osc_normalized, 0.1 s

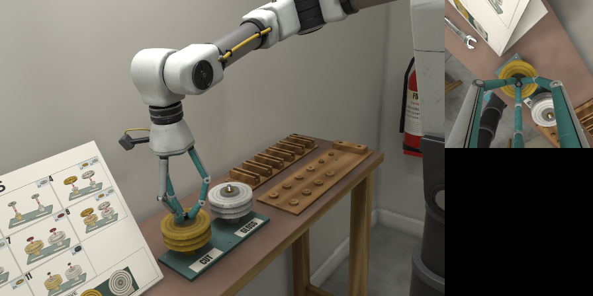R 425 224 93, 0 0 -100, 43 -90 0, 12, tips 0 -13 199, 10 6 198, -12 5 199. Base. Camera -159 565 515, 72 -57 -39, -65 -75 -10

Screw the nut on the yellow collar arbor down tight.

[-0.002, -0.002, 0.006, 0.000, 0.001, 0.048, 1.00, 0.000, -0.031, 0.009, 0.037, 0.016, 0.012, -0.034, 0.022, 0.012, 0.000, 0.000, 0.000]
